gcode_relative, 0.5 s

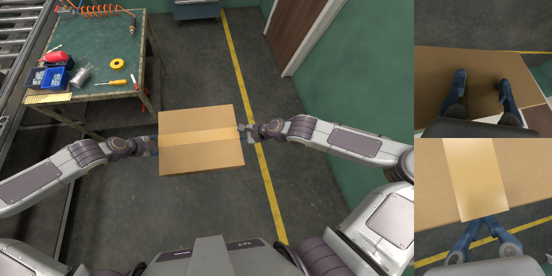R 420 -172 840, 30 48 -83, 94 0 34, 0. L 419 172 839, 30 -48 -83, 94 0 34, 58. Base. Camera 215 -7 1387, 36 -4 -93, -12 -99 0

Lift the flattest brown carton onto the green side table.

T1 G91 G1 X-0.2 Y-0.9 Z37.2
T2 G91 G1 X0.1 Y0.1 Z37.0
